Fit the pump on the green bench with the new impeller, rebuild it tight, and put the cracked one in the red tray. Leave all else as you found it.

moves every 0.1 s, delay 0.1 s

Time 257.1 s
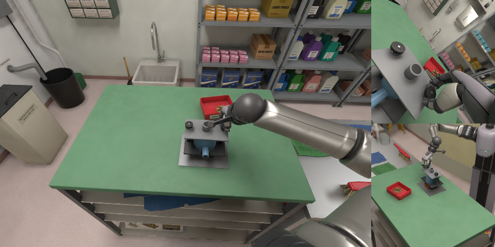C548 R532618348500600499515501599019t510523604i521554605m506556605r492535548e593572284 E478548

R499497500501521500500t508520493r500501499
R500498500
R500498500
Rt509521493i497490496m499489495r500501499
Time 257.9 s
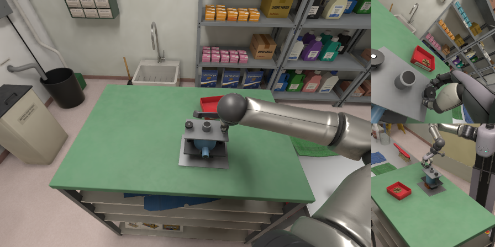C548 R532618348499600499548501588019t511523604i521554605m505556605r492536547e587567291 E478548

R499497500501527499500t509521493i497489497
R499497499
hold
hold
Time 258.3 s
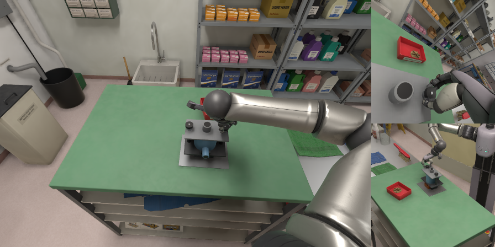C548 R532618348500600500567500574019t511523604i520555605m505556605r492536547e583564295 E478548

hold
hold
hold
R499496499t511521492
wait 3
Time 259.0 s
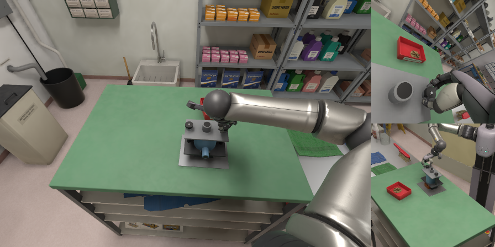C548 R532618348500600500567500574020t512523604i520555606m505556605r492536547e583564295 E478548

Rt506513497i499493498m500494498
Rt501502500i500499500m500499500
Rt500499500i500501500m500501500
R499497499t501498500i499503500m500502500
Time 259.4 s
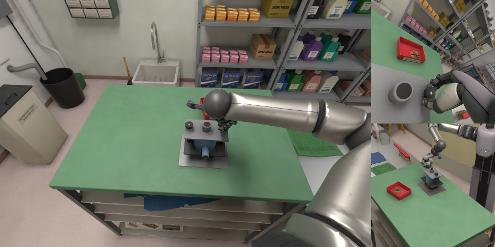C548 R532618348500600500567500574023t511521605i520556606m505557606r492536547e583564295 E478548

Rt501497499i499504499m500503499
Rt501494500i500507500m500506500r500499501
Ri500506500m500506500r500499504
Rm500503500r500499504
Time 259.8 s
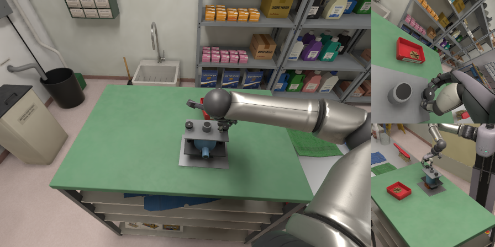C548 R532617348500600500567500574034t512516604i520563606m505563605r492535548e583564296 E478548

Rr500499505
Rr500499505
R499500499500492500500m501500500r500499504
R499500499500471500500
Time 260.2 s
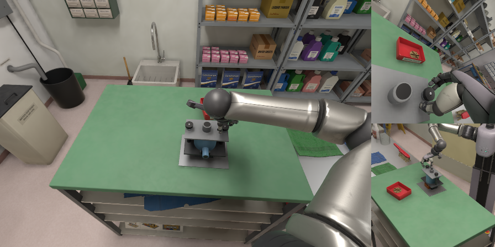C548 R532617348500600500566500575037t512515604i520564606m505564605r492534554e584564295 E478548

R500499499500450500500r500500501
R500499499500436500500r500500501
R500499499500432500500
R499499499501431500500
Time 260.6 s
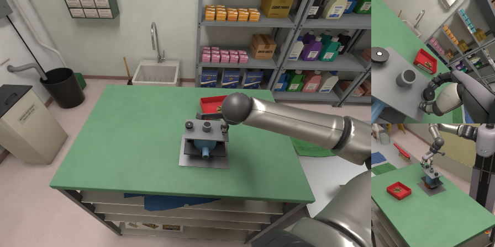C548 R532618348500600499508501600037t512515604i520564606m506564605r492534555e594573283 E478548

R499499500501431500500
R499499500501431500500
R499498501502439501500
R499498501502459501500
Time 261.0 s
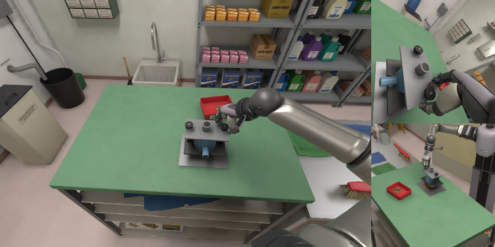C548 R532618348500600499435501576037t512515604i520564606m506564605r492534556e597579277 E478548

hold
hold
R499499499
hold
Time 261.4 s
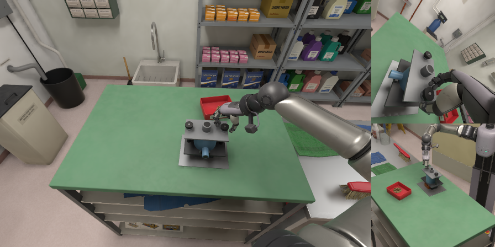C548 R532617349500600500423499563037t512515604i520564606m506564605r492534556e597578277 E478548

hold
hold
R499500499
R499502499
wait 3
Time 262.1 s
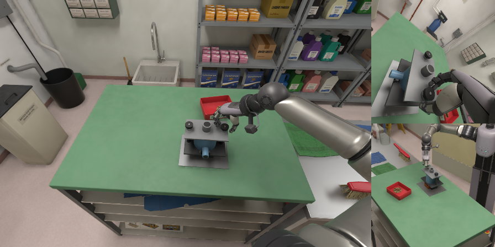C548 R532618348500600500423500563037t512515604i520564606m506564605r492534556e597578277 E478548

hold
Rt501505500i500494500m500495500
hold
R500499499t500505500i500494500m500495500
Rt500504500i500494500m500495500
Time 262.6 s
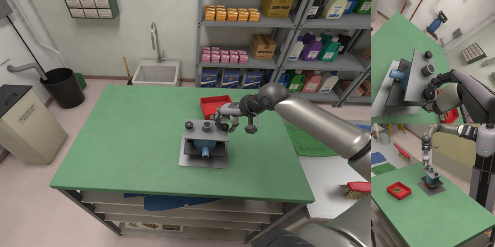C548 R532618348500600500423500563027t513519605i520558606m506559605r492534556e597578277 E478548

Rt500504500i500494500m500495500
Rt500504500i500499499m499500500
Rt500503499i500496499m500498499
Rt501512497i499492498m500494498r500500498
Rt502519494i499487496m500490496
Rt502520493i498486496m499489496r500500497
